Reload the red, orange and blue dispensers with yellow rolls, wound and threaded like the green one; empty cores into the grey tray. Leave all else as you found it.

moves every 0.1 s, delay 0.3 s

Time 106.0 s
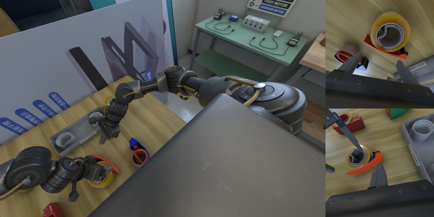C555 R424658308451574455433500574000e517596357 L432659283512594532406500534093e372583230

B473500500
B488500498
B499500487
B502500470
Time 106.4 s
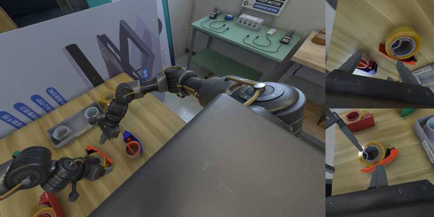C555 R423657309450574455432499574000e514597361 L431658284511594533406499534093e369583233

L501500501 B501500453
R505498499 B500500440
L504498500 B499500432
R501500501 B500500429
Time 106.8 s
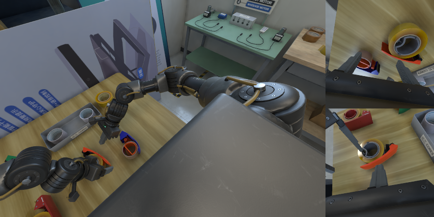C555 R425658308451575455433500574000e516596357 L432659283512594532406501534093e373583227

B500500433
B500500440
B500500451
B500500469
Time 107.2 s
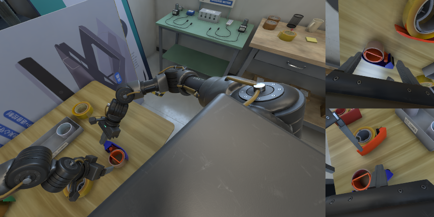C555 R424658309451574455433500574000e513596358 L432659284511594532406500534093e371583227

B500500486
R497501498 L498501498
hold
hold
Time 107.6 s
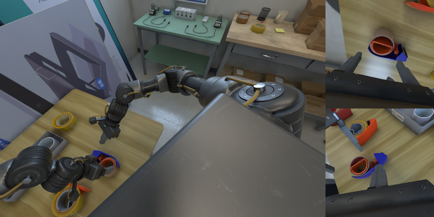C555 R424658309450574455432500574000e516596358 L431659284511594532406500534093e371583229

hold
hold
R498502498 L500503501
R494505494 L499508501
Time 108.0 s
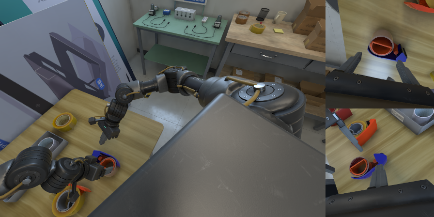C555 R424658309451574455432500574000e517596358 L432659283512594532406500534093e372583230

R488510487 L499515501
R484514483 L500520501
R481517480 L500524502
R481518480 L500525502
